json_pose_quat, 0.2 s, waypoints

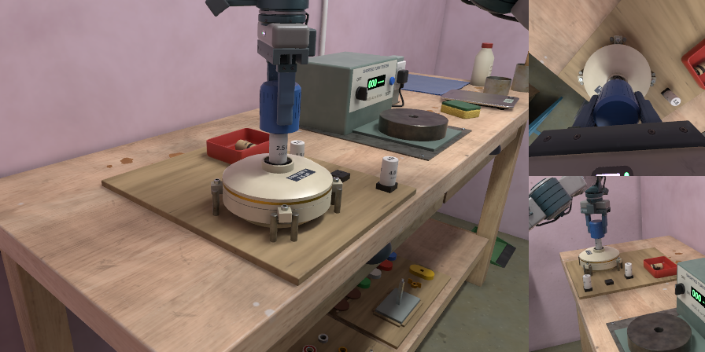R 632 143 174, 0 0 -100, 59 -81 0, 57. Camera 393 718 334, 38 -84 -39, -91 -42 2
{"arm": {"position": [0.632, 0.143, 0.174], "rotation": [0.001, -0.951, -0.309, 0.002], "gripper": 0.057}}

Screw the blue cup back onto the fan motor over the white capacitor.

{"arm": {"position": [0.632, 0.143, 0.172], "gripper": 0.047}}
